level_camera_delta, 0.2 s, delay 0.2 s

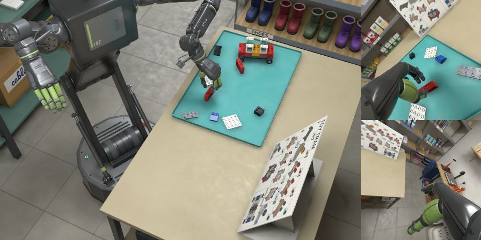R -425 1061 953, 0 100 0, 58 0 -82, 96, tips 15 -12 123, 21 106 124, 4 106 125, -13 107 122, -28 104 102. L 87 1434 1317, 0 100 1, -85 0 52, 23, tips 15 -28 125, 24 -66 125, 6 -66 125, -10 -40 66, -22 -39 60. Base. Camera 2323, -2 78 62, 100 3 0

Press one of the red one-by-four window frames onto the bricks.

R500500500500500500500t500500500 L501500501500500500501t500500500m500500500r500500499l500500500 B500500500
